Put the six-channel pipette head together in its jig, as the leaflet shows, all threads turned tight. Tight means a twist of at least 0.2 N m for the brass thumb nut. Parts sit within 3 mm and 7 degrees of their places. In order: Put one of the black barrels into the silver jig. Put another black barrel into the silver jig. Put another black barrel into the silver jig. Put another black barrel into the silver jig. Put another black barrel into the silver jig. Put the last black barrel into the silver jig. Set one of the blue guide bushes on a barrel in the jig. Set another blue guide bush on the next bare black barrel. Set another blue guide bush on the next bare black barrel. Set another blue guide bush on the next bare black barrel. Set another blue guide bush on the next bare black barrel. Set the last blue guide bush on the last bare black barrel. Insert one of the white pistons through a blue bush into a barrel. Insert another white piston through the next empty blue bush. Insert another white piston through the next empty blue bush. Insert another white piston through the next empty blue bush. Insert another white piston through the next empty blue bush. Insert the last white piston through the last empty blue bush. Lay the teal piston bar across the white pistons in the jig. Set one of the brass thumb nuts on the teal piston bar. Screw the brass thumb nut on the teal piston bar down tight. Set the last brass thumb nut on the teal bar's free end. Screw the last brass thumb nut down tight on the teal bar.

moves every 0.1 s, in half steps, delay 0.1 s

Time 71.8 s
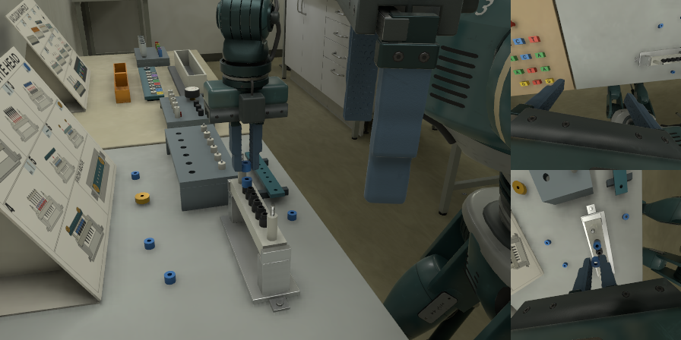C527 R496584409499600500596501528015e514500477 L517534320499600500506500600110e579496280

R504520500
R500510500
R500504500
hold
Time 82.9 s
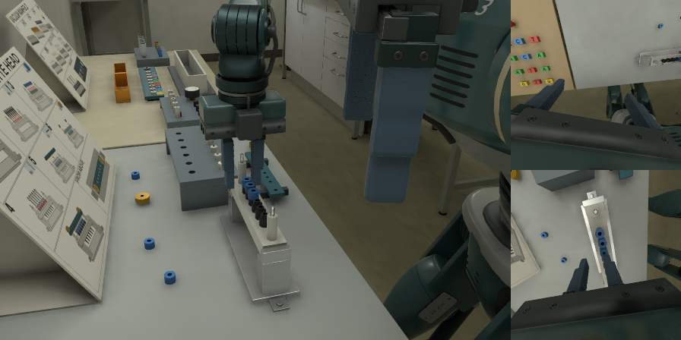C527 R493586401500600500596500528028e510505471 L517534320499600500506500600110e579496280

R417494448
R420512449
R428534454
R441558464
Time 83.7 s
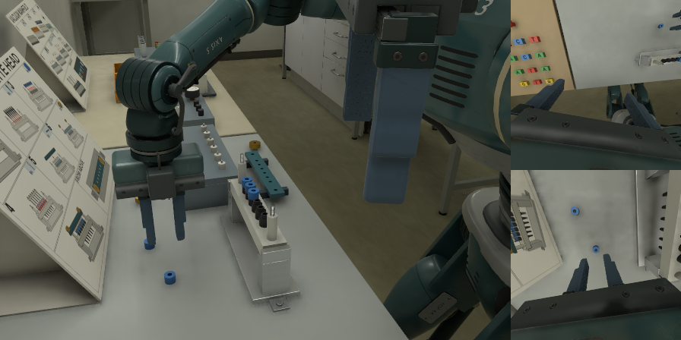C527 R468602386500600500596500528028e506525447 L517534320500600500506500600110e579496280

R496548498
R500528500
R500514500
Re500496493
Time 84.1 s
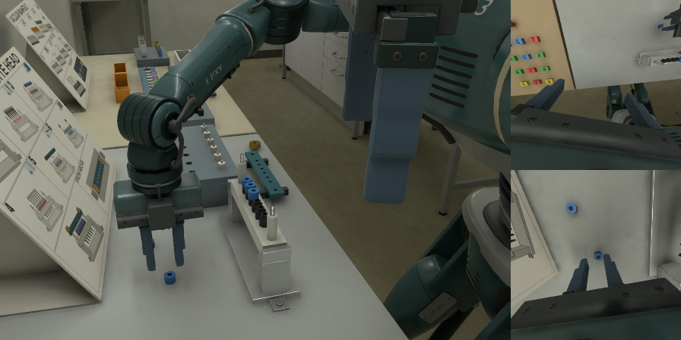C527 R467611385500600500596500528028e506532445 L517534320500600500506500600110e579496280

hold
hold
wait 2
R503506501
R507514500
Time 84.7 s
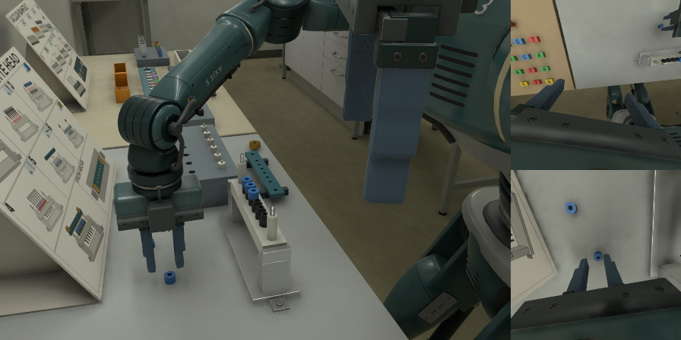C527 R467611385500600500596500528028e506531444 L517534320500600500506500600110e579496280

R506522498
R502524499
R500520500
R500512500
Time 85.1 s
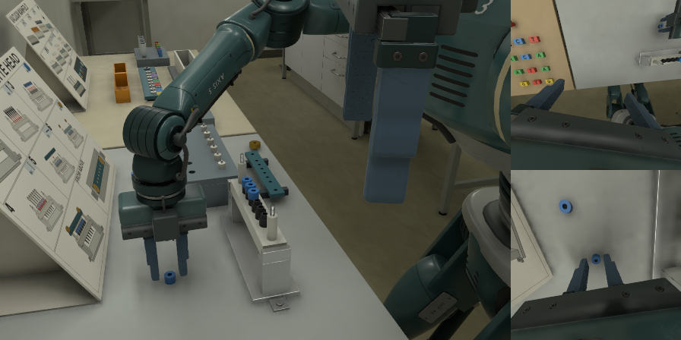C527 R468615385500600500596500528028e506533444 L517534320500600500506500600110e579496280

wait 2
R500500500
hold
R500500500500500500472
hold
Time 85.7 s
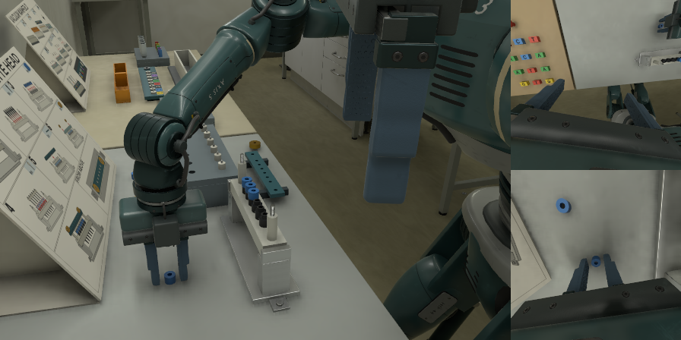C527 R468617385500600500596500528028e506535444 L517534320500600500506500600110e579496280

hold
hold
R500498500
R500486500
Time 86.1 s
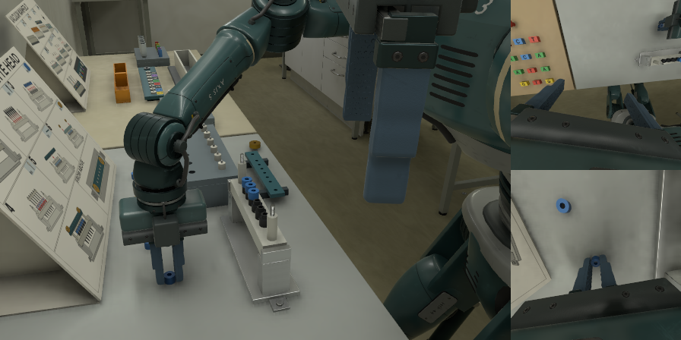C527 R468617385500600500596500528015e506535444 L517534320500600500506500600110e579496280

R501468502
R508444505
R516424506
R529418512
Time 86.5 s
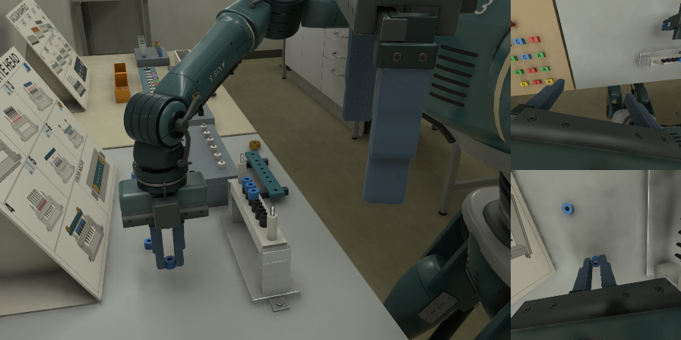C527 R469608386499600500596501528015e506530446 L517534320500600500506500600110e579496280

R542422521
R558430527
R571440533
R580452537
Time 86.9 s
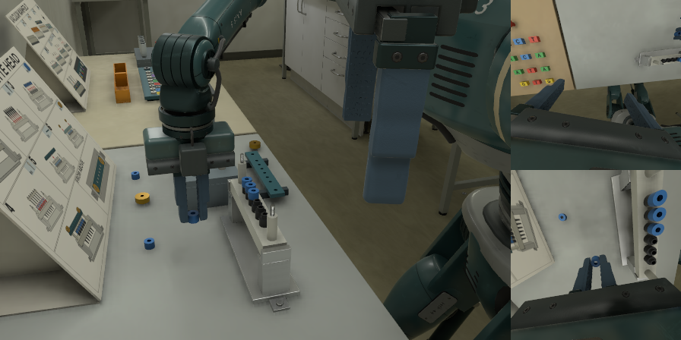C527 R480592390499600500596501528015e507516455 L517534320500600500506500600110e579496280

R581462538e519446552
R575472535
R564484530
R541506519
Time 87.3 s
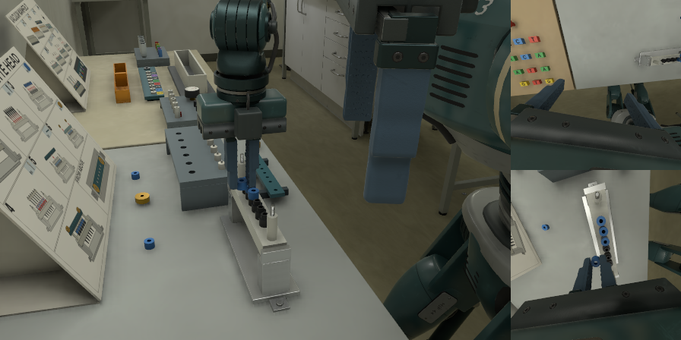C527 R496584398499600500596501528015e510504467 L517534320500600500506500600110e579496280

R517522508
R504522502
R500514500
R500506500
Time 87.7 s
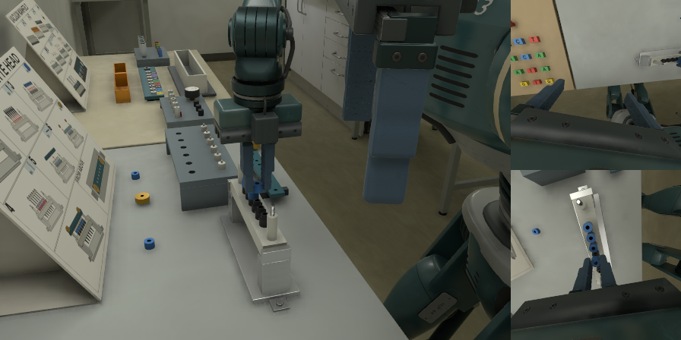C527 R500587400500600500596500528015e511504469 L517534320500600500506500600110e579496280

hold
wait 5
R500508500
R500514500
R500514500
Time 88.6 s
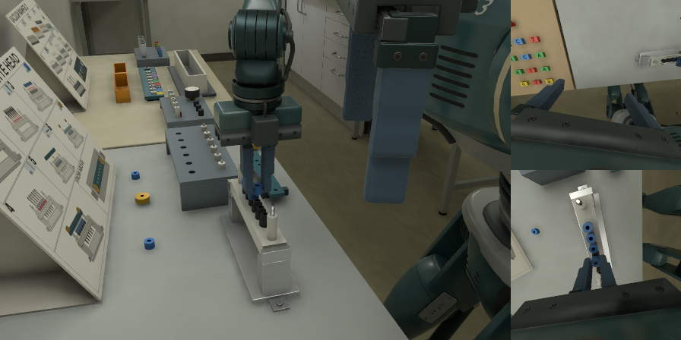C527 R500589400500600500596500528015e511505469 L517534320500600500506500600110e579496280

R500510500
R500506500
R500506500
R500506500
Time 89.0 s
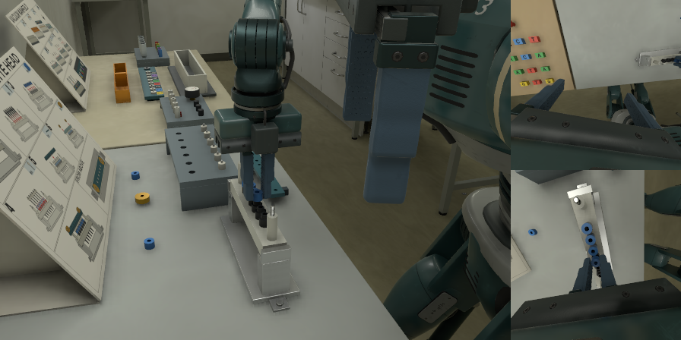C527 R500591400500600500596500528015e510506469 L517534320500600500506500600110e579496280

R500504500
R500504500
R500506500
R500506500
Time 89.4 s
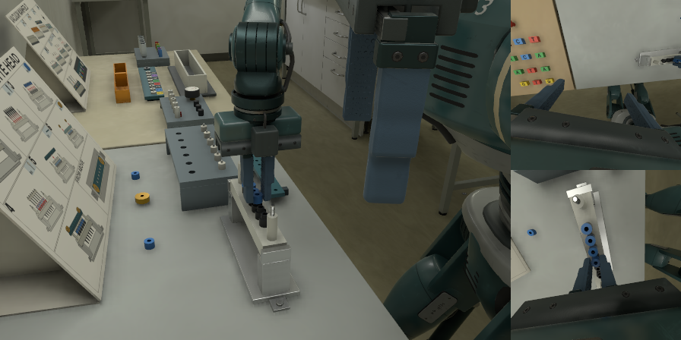C527 R500592400500600500596500528015e510506468 L517534320500600500506500600110e579496280

R500504500
R500504500
hold
hold
R500502500500500500513
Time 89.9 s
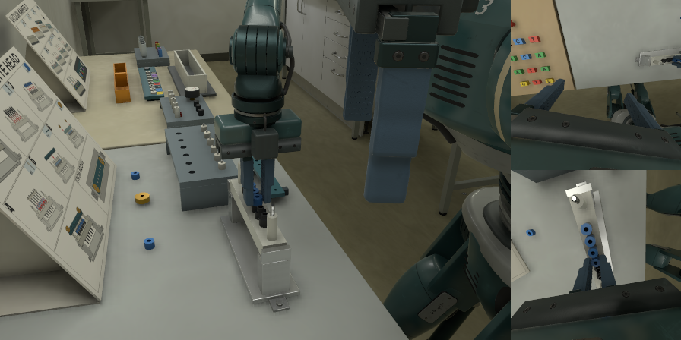C527 R500593400500600500596500528015e510507468 L517534320499600500506500600110e579496280

hold
hold
hold
R500492500
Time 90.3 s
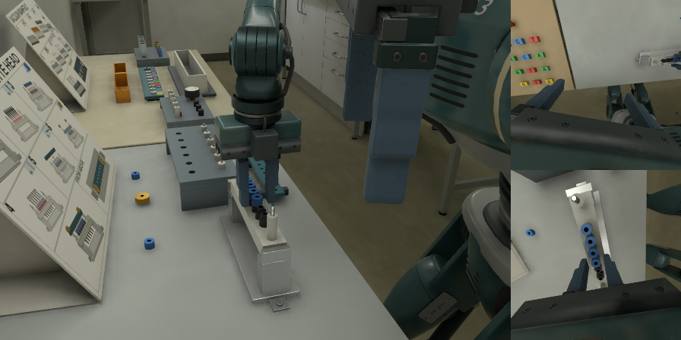C527 R500593400500600500596500528028e510507468 L517534320500600500506500600110e579496280

R498478501
R487466501
R467460504
R443472508
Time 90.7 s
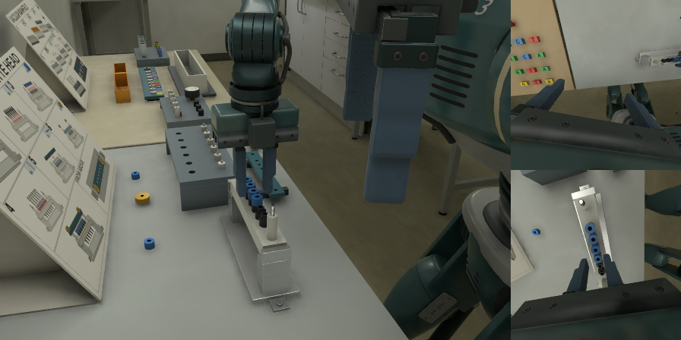C527 R498588400500600500596500528028e510505469 L517534320499600500506500600110e579496280

R419496511
R406520513e488530489
R404534514
R406542513500498500500
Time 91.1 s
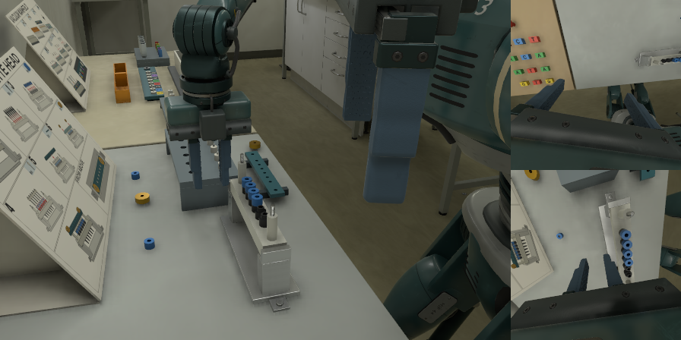C527 R480588403500600500596500528028e509509469 L517534320500600500506500600110e579496280

R409548513
R417556511
R428562510
R448564507
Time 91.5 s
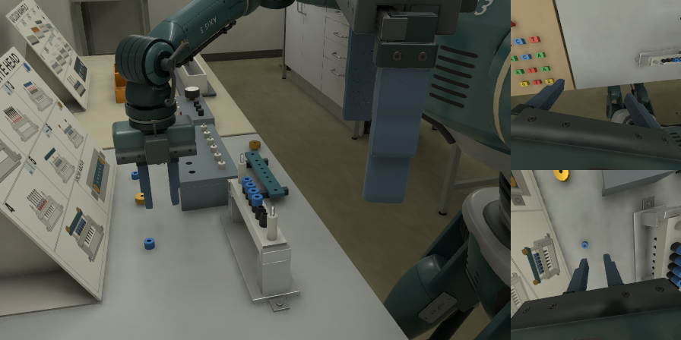C527 R462599405501600500596499529028e506521463 L517534320499600500506500600110e579496280

R469560503
R484548501
R494528499
R500512500
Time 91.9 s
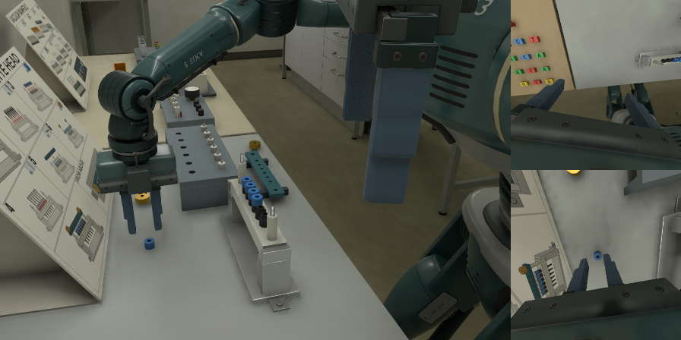C527 R455610406501600500596499529028e505531458 L517534320500600500506500600110e579496280

hold
R500500500
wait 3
R503508498
R506516498
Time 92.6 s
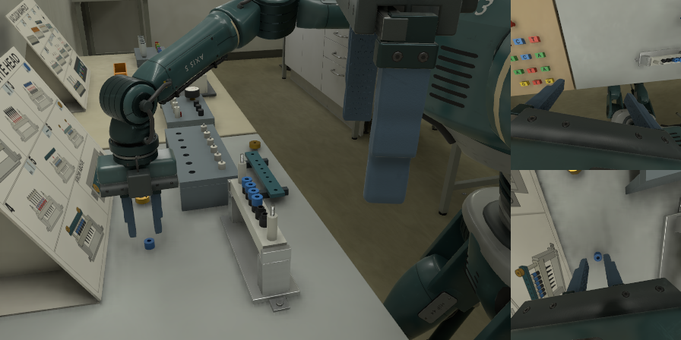C527 R455611406500600500596500529028e505532458 L517534320500600500506500600110e579496280

R506522498
R503526501
R502522499
R500514500
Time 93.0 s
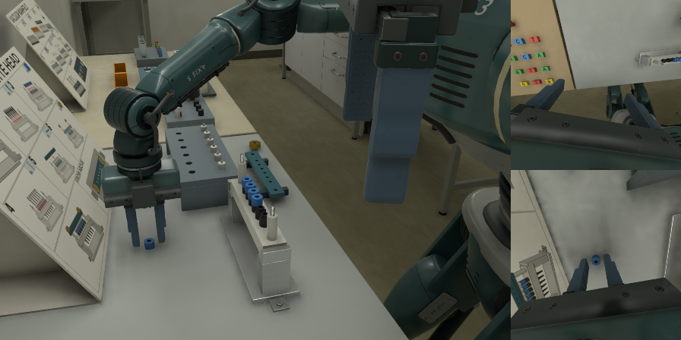C527 R456616406500600500596500529028e504535457 L517534320500600500506500600110e579496280

hold
hold
hold
R500500500500500500472
hold
